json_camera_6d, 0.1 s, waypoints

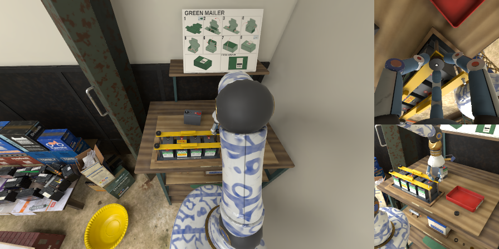R 167 31 724, 0 68 74, 21 72 -66, 30, tips 0 -23 147, 20 11 147, -20 12 147. Base. Camera 1548, 0 -67 -74
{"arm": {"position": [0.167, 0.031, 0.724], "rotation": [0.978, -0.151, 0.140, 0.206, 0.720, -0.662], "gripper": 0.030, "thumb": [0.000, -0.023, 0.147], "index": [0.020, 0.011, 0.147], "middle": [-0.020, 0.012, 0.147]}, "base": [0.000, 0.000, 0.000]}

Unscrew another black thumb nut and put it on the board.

{"arm": {"position": [0.167, 0.032, 0.724], "rotation": [0.962, -0.201, 0.186, 0.274, 0.708, -0.651], "gripper": 0.021, "thumb": [0.000, -0.018, 0.147], "index": [0.016, 0.009, 0.147], "middle": [-0.016, 0.009, 0.147]}, "base": [0.000, 0.000, 0.000]}
